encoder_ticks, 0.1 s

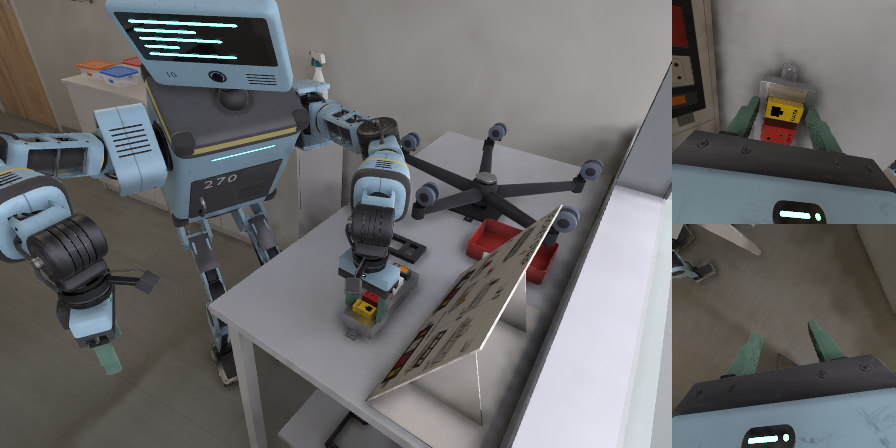R joints -16 127 48 88 112 -83 125, 556 -400 120, 0 -1 -100, 98 -18 0, 65. L joints 133 4 -104 51 -75 85 -25, 650 44 48, -1 0 -100, -94 -34 1, 65. Torso joints 279. Base. Camera 1112 -351 681, -67 46 -58, 55 83 2
1868,3493,2596,3050,3328,1108,3474,65,3564,2091,869,2630,1196,3017,1769,65,279,0,0,2048

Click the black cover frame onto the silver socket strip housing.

1868,3493,2596,3050,3328,1108,3473,65,3564,2088,869,2624,1197,3019,1766,65,279,0,0,2048
